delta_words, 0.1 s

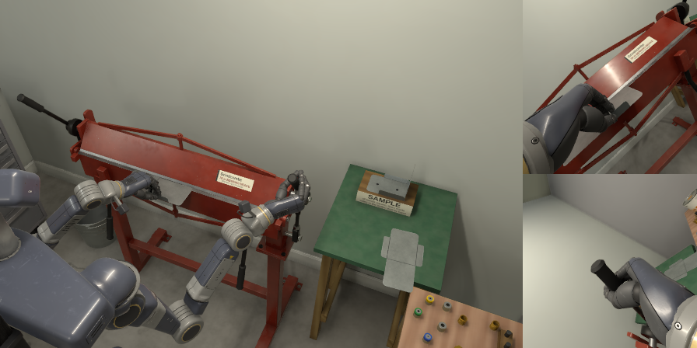R 104 881 914, 30 -27 92, 94 -7 -33, 0, tips 15 44 122, 17 53 126, 5 47 123, -12 48 122, -28 55 111. L -346 1100 1042, 34 89 29, -60 44 -67, 0, tips 17 -44 124, 21 -55 126, 5 -50 125, -13 -45 120, -28 -50 109. Base. Camera 1945, 0 69 72, 100 0 0

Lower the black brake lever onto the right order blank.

R left 4 down 10 near 14 tipleft 1t504525487i502480491m500497498r501496498l501493498 L left 1 up 1 tipaway 0t491475487i498523489m500505498r502505497l500499500 B500500500
